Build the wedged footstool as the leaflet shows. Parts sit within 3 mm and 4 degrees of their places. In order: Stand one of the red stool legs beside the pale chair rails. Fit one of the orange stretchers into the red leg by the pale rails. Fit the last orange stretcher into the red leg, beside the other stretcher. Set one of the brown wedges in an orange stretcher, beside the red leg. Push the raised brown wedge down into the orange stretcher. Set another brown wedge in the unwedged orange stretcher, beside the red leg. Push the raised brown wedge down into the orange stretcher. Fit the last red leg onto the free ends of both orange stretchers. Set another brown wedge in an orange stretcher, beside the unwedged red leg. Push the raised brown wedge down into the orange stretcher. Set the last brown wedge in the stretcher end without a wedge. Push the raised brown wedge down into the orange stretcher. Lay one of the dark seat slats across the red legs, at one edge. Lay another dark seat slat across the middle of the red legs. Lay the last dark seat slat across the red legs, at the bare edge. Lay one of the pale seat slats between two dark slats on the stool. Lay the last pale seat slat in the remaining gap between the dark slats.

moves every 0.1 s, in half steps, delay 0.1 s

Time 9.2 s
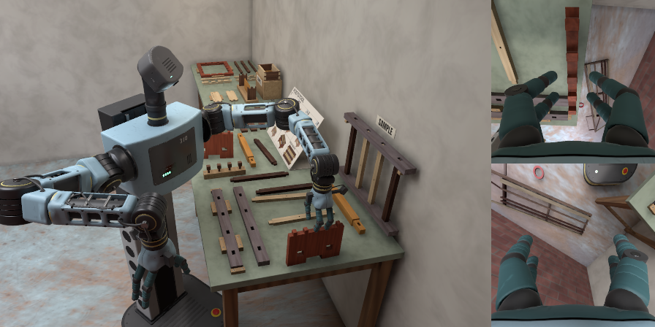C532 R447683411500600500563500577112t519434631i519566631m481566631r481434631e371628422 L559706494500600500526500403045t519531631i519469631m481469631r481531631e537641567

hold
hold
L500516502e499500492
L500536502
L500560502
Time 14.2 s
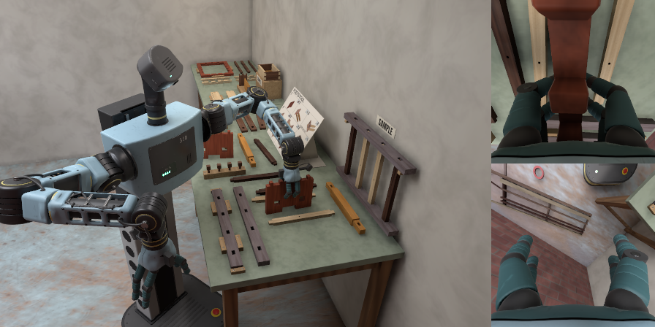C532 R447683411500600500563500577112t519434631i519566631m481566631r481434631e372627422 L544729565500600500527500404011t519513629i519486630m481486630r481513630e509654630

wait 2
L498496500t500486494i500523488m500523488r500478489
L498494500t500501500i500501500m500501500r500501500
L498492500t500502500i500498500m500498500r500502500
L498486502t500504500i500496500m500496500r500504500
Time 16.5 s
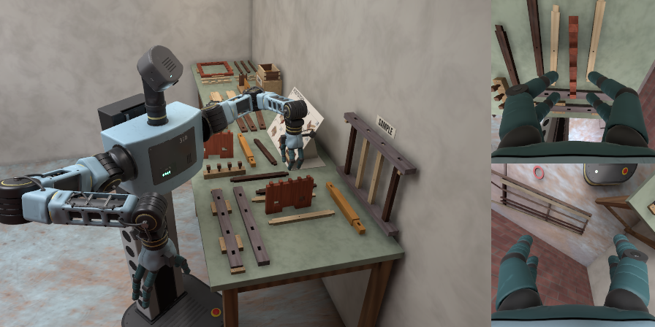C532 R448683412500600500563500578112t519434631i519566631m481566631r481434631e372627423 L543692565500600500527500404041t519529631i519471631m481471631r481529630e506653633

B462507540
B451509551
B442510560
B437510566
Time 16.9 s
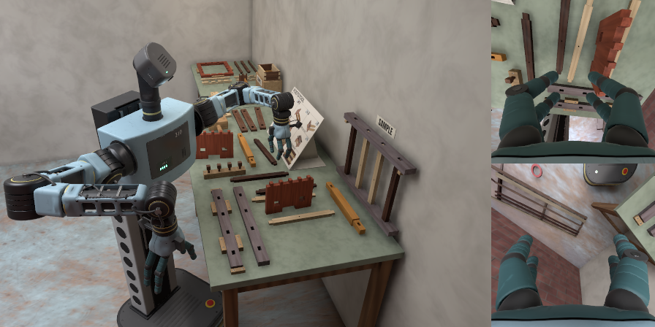C532 R452683430500600500553500585112t519434631i519566631m481566631r481434631e375628432 L528692594500600500539500408041t519529631i519471631m481471631r481529630e479654659

B436510568
B438510567
B442510562
B448509554
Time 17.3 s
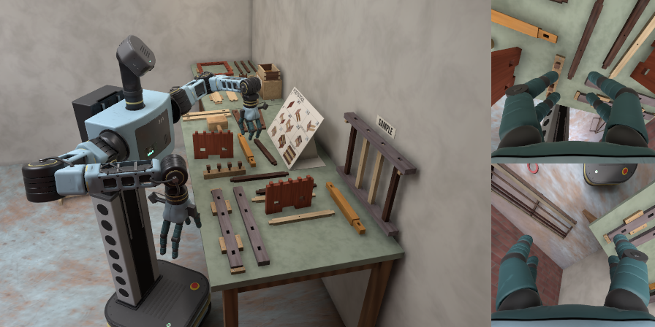C532 R454683461500600500533500594112t519434631i519566631m481566631r481434631e379627445 L493692638500600500558500419041t519529631i519471631m481471631r481529630e437653688

B458507544
B471505532
B484503518
B498502508
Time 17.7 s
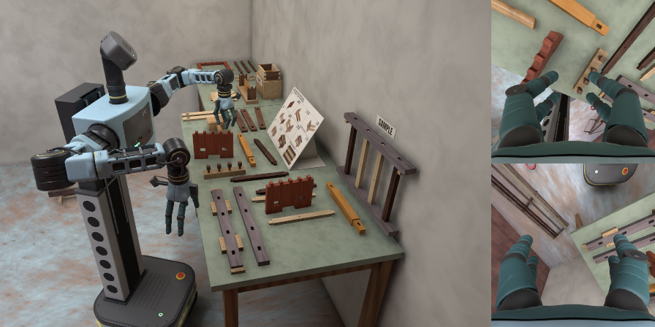C532 R452682475500600500524500597112t519434631i519566631m481566631r481434631e380627452 L473692655501600499566499425041t519529631i519471631m481471631r481529630e413653699

B510504509
B522508519
B532513532
B541516542
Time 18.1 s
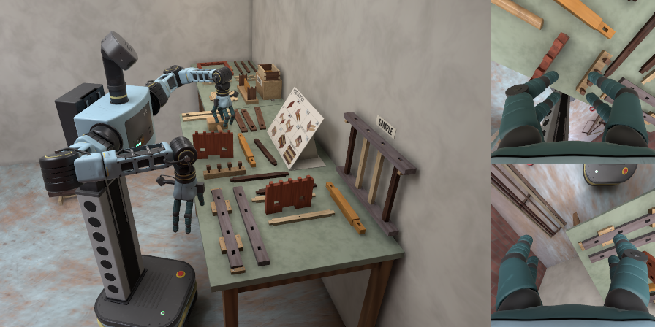C532 R462683478500600500520500598112t519434631i519566631m481566631r481434631e395627454 L476691659500600500569500427041t519529631i519471631m481471631r481529630e415653702

B547520549
B553522554
B557524558
B558525560
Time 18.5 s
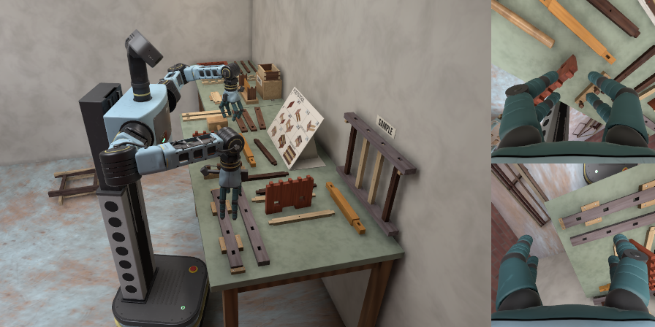C532 R498683497500600500505500600112t519434631i519566631m481566631r481434631e436627463 L485692678500600500579500438041t519529631i519471631m481471631r481529630e419653712

B556525559
B553523555
L492498501 B548520549
B541516542
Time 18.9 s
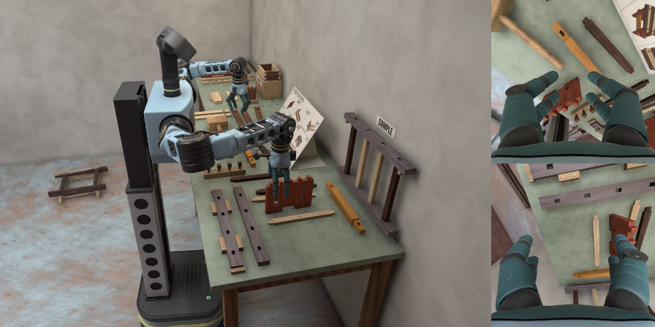C532 R535683525500600500489500599112t519434631i519566631m481566631r481434631e478627480 L492692701500600500588500452041t519529631i519471631m481471631r481529630e420653722

B532512533
B522508522
B511504511
hold
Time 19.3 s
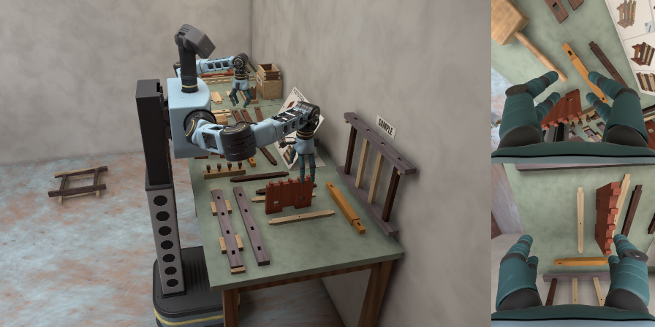C532 R552683541500600500480500598112t519434631i519566631m481566631r481434631e495628489 L494692713500600500592500460041t519529631i519471631m481471631r481529630e420654727

hold
hold
hold
hold
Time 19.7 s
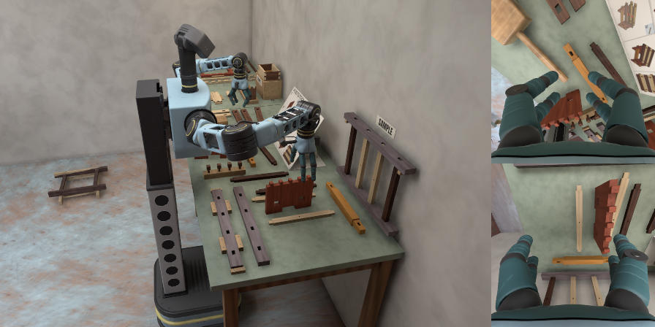C532 R551683541500600500480500598112t519434631i519566631m481566631r481434631e495627489 L493692712500600500592500460041t519529631i519471631m481471631r481529630e420653727

hold
hold
hold
hold
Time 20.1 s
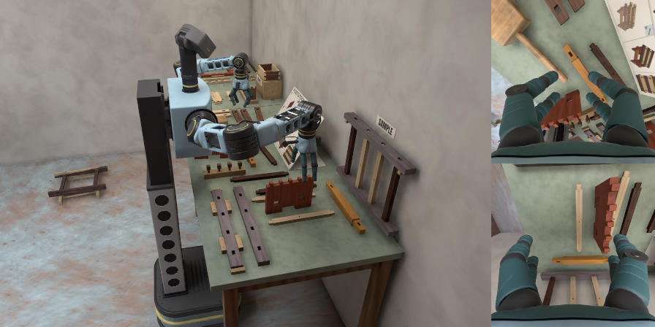C532 R552683541500600500480500598112t519434631i519566631m481566631r481434631e495627489 L494692712500600500592500460041t519529631i519471631m481471631r481529630e420653727

hold
hold
hold
R496500500502504500500
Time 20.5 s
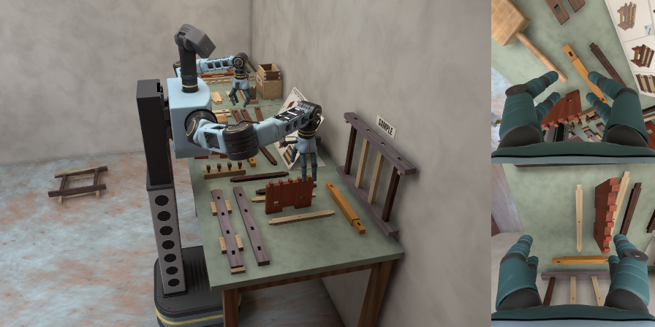C532 R552683541500600500480500598112t519434631i519566631m481566631r481434631e495627489 L494692712500600500592500460041t519529631i519471631m481471631r481529630e421653727

R494502502508512499500
R493506509514524501500e489508491
R491512515524538502500e483510487
R489516521532552506500e477518482
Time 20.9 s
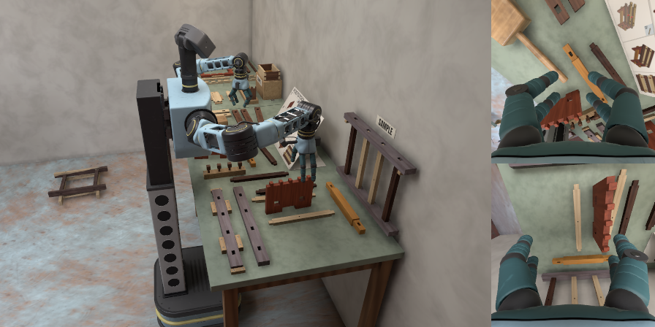C532 R551684542500600506490494599112t519434631i519566631m481566631r481434631e494629488 L494692712500600500592500460041t519529631i519471631m481471631r481529630e421653727

R490518529543566509500e470528476
R495520536553580510500e464542470
R507526544561592512500e460556467
R525534546569600509500e460578467
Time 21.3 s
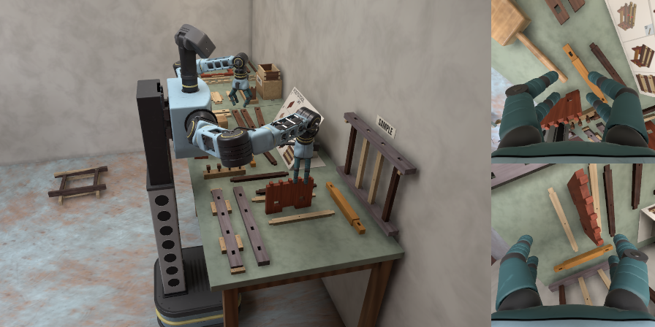C532 R550687547501596526523474594112t519434631i519566631m481566631r481434631e489634484 L494692712500600500592500460041t519529631i519471631m481471631r481529630e421653727

R551546545572600501500e462602471
R575558545571594487500e464620476
R590562554566578469500e475636490 Le502500498
R593552574563558453500e488644505
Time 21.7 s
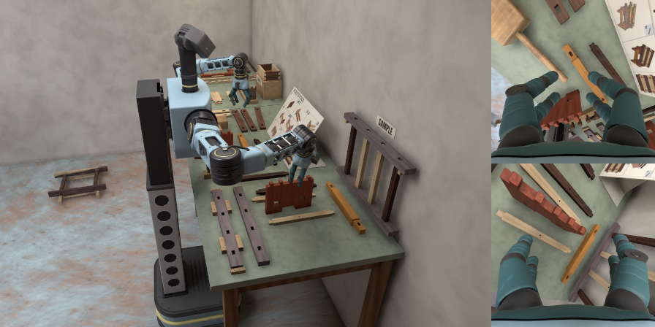C532 R561695555528578556565442549112t519434631i519566631m481566631r481434631e483649480 L494692712500600500592500460041t519529631i519471631m481471631r481529630e421653727

R580528609562538440500e502652522
R553496655565516429500e517648541
R512452700571496423500e530640558
R460402735578476416500e543628573
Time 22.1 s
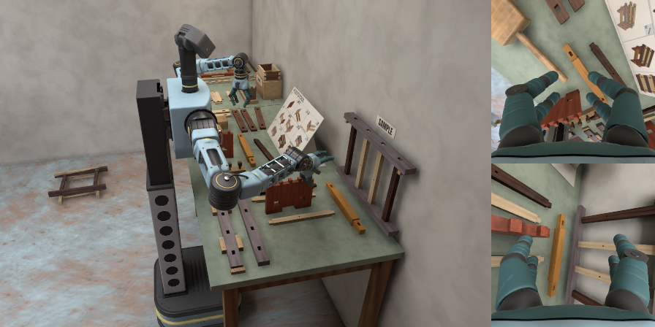C532 R572697575558543570546413515112t519432630i519566631m481566631r481434631e485672484 L494692712500600500592500460041t519529631i519471631m481471631r481529630e421653727

R403352753582454412500e556614586
R349314747580436406500e573588595
R301292720571422401500e587556598
R270294683555414394500e603518595
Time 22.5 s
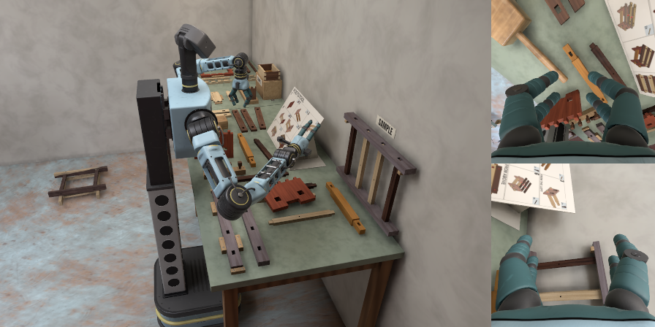C532 R560675609548491587507401486112t519434631i519566631m481566631r481434631e494689498 L494692712500600500592500460041t519529631i519471631m481471631r481529630e421653727

R251320644534410387500e610484588
R251366610514412381500e614454582
R259420583495418378500e610432579
R278478564479426375500e603414575
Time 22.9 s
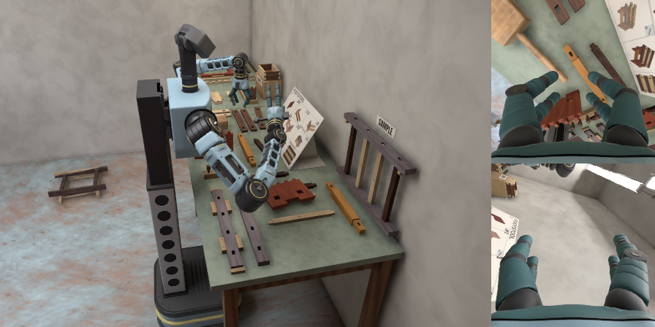C532 R522647632490461591465416460112t519434631i519566631m481566631r481434631e511686511 L494692713500600500592500460041t519529631i519471631m481471631r481529630e421653727

R309528549467436376500e593402572
R348568537457450379500e581392567
R394596528452462381500e569384563
R435612519448476385500e554384558
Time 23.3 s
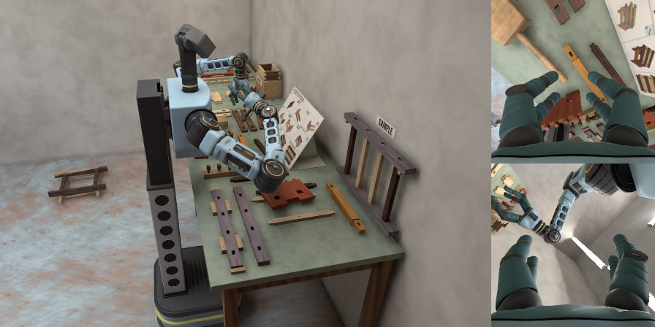C532 R491651641445497583433442453112t519434631i519566631m481566631r481434631e524671522 L494692713500600500592500460041t519529631i519471631m481471631r481529630e421653727

R469618512446486393500e542386559
R492618505445496406500e532392554
R506616496444506418500e524396556
R513610487445512430500
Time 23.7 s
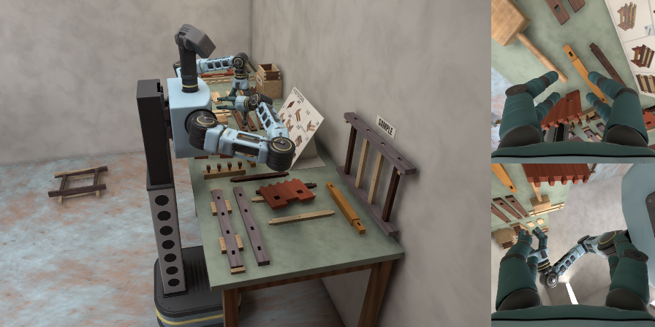C532 R486673643454554570412476460112t519434631i519566631m481566631r481434631e529655530 L494692713500600500592500460041t519529631i519471631m481471631r481529630e421653727

R517600479450518441500
R518584477457520453500
R518568475467520462500
R517550479476516472500
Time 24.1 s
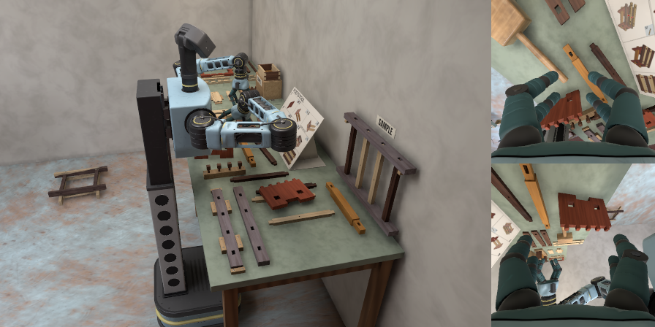C532 R489687640476578558405492471112t519434631i519566631m481566631r481434631e531643538 L494692713500600500592500460041t519529631i519471631m481471631r481529630e420653727

R513532483485512481500e497468520
hold
hold
R500502496
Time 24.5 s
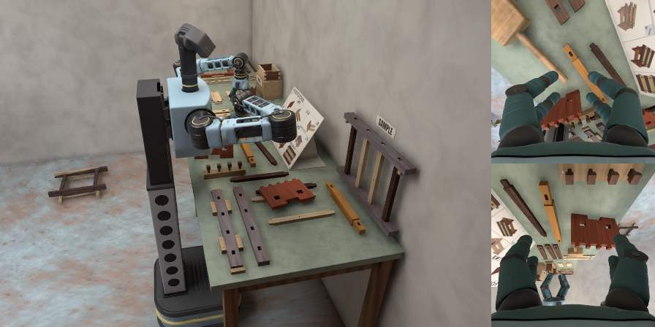C532 R491692638488584552402499478112t519434631i519566631m481566631r481434631e530639540 L494692713500600500592500460041t519529631i519471631m481471631r481529630e421653727

hold
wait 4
R496498496
hold
hold
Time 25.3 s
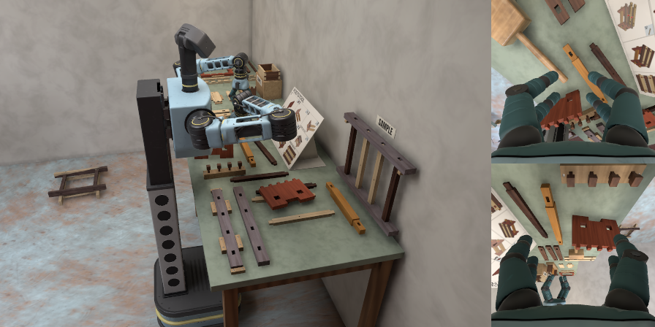C532 R491692637488585552402500478112t519434631i519566631m481566631r481434631e530639540 L494692713500600500592500460041t519529631i519471631m481471631r481529630e420653727

hold
R503514516t500502500i500498500m500498500r500502500
R511530537t500512500i500488500m500488500r500512500
R521554569t500512500
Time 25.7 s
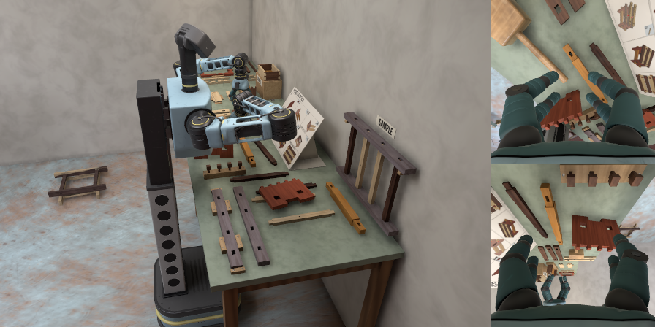C532 R491694639488585552402499478108t519438631i519562632m481562632r481438632e531640542 L494692712500600500592500460041t519529631i519471631m481471631r481529630e420653727

R529572596500500498500t500511500i500489500m500489500r500511500
R534586616t500511500i500490500m500490500r500510500
R537596626t500511500i500489500m500489500r500511500
R539600626t500511500i500489500m500489500r500511500
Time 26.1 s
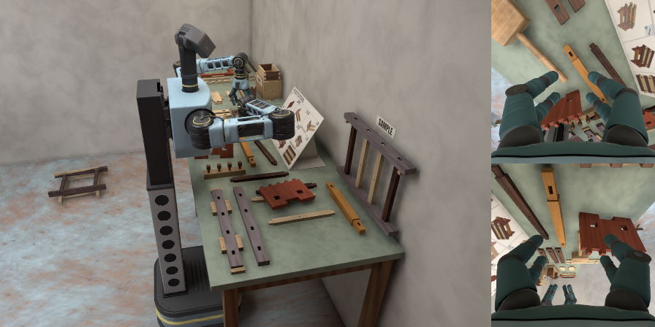C532 R496706656487585551403499477079t519454631i519549632m481549632r481451632e530648557 L494692713500600500592500460041t519529631i519471631m481471631r481529630e421653727

R536604620t500511500i500490500m500490500r500510500
R531608596t500511500i500489500m500489500r500511500
R521608571t500504500i500490500m500490500r500510500e465562575
R513598541t500504500i500496500m500496500r500504500
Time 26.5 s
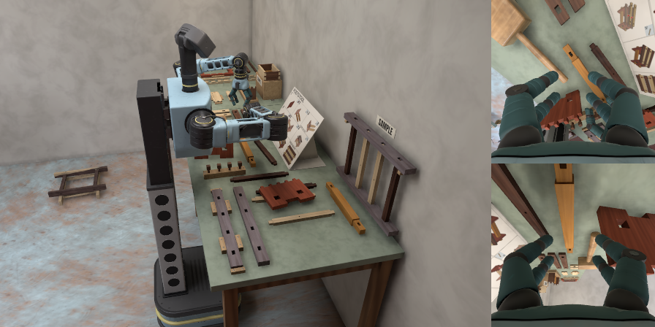C532 R501722672487585551403499477054t519466631i519536632m481536632r481464632e526658571 L494692713500600500592500460041t519529631i519471631m481471631r481529630e421653727

R505580520t500501499
R502552506500502498500t500507498i500491498m500491498r500509498
R500528500t500501499i500499499m500499499r500501499
Rt500507499i500489498m500489498r500511498
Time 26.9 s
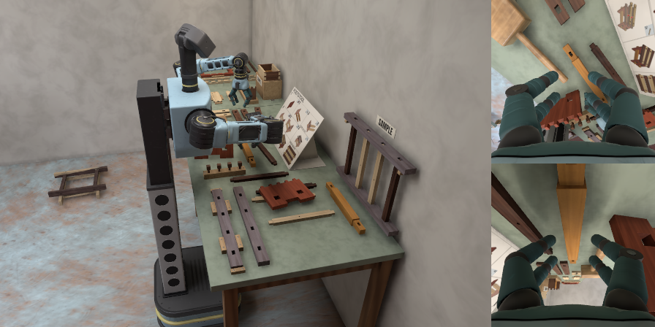C532 R502733675488585551402500478045t519470630i519531631m481531631r481469631e523663575 L494692712500600500592500460041t519529631i519471631m481471631r481529630e421653727

Rt500498501i500501500m500501500r500499500
hold
Rr500496501
hold
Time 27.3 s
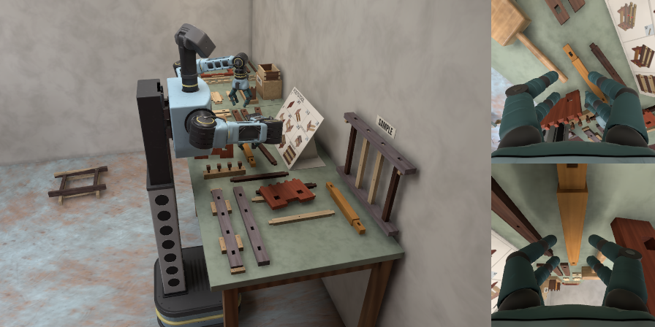C532 R503733675489585551402500478047t519468631i519531631m481531631r481469631e523663575 L494692713500600500592500460041t519529631i519471631m481471631r481529630e421653727

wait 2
R498520498
R500542498502500500500
R500558498
R498558498502498500500
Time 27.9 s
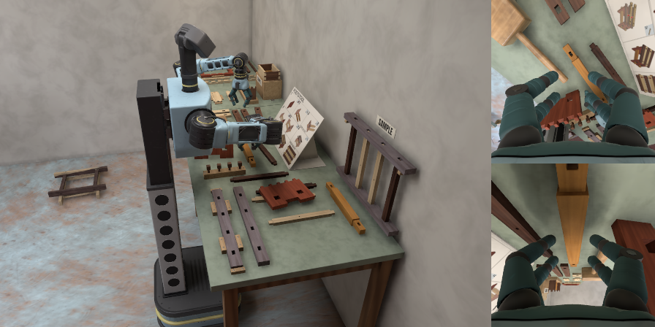C532 R503737675489585551402500478047t519468631i519531631m481531631r481468631e522666575 L494692713500600500592500460041t519529631i519471631m481471631r481529630e421653727

R498544498
hold
hold
hold
